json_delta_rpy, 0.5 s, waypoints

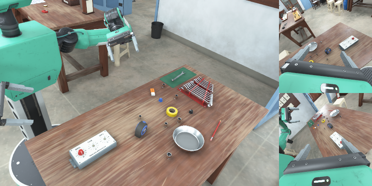R 460 -152 316, 32 81 -49, 78 -52 -35, 110. L 476 291 349, 75 -41 -51, -64 -64 -42, 110. Camera 1024 -305 789, -46 62 -63, 76 64 7

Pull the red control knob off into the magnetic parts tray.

{"right": {"position": {"x": 0.4, "y": -0.6, "z": 19.5}}, "left": {"position": {"x": -0.2, "y": 0.3, "z": 19.1}}}
